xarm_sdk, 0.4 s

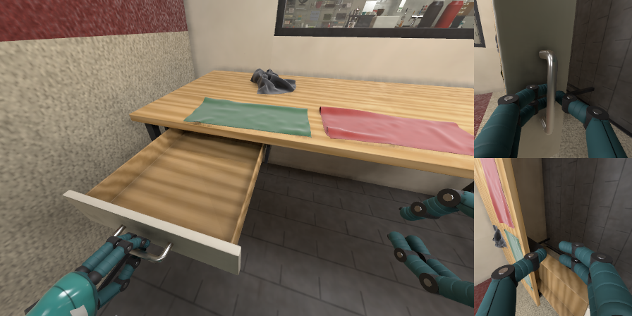R 346 -174 847, 71 16 -69, -70 0 -72, 18, tips 0 -18 146, 12 17 146, -12 17 147. L 262 246 709, 89 -2 -46, -46 2 -89, 3, tips 0 10 144, 12 -10 145, -12 -10 145. Base. Head 15 40. Camera 190 22 1053, 74 20 -64, 26 -97 0
right.set_servo_cartesian([346.3, -174.4, 847.3, -134.0, 6.4, -83.2])
right.set_gripper_position(123)
right.move_thumb(0.0, -18.3, 145.6)
right.move_index(11.5, 17.2, 146.5)
right.move_middle(-11.5, 16.9, 146.6)
left.set_servo_cartesian([262.3, 246.2, 708.6, -117.4, 0.5, -91.6])
left.set_gripper_position(23)
left.move_thumb(0.0, 10.1, 144.3)
left.move_index(11.5, -10.3, 144.9)
left.move_middle(-11.5, -10.5, 144.7)
base.move(0.0, 0.0, 0.0)
head.move(15.0, 40.0)

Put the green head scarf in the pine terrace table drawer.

right.set_servo_cartesian([346.3, -174.4, 847.5, -133.9, 6.4, -83.2])
right.set_gripper_position(127)
right.move_thumb(0.0, -18.8, 145.8)
right.move_index(11.5, 17.8, 146.8)
right.move_middle(-11.5, 17.2, 146.5)
left.set_servo_cartesian([261.7, 246.7, 708.0, -117.5, 0.6, -91.6])
left.set_gripper_position(199)
left.move_thumb(0.0, 24.2, 145.3)
left.move_index(11.5, -22.8, 146.6)
left.move_middle(-11.5, -22.9, 146.6)
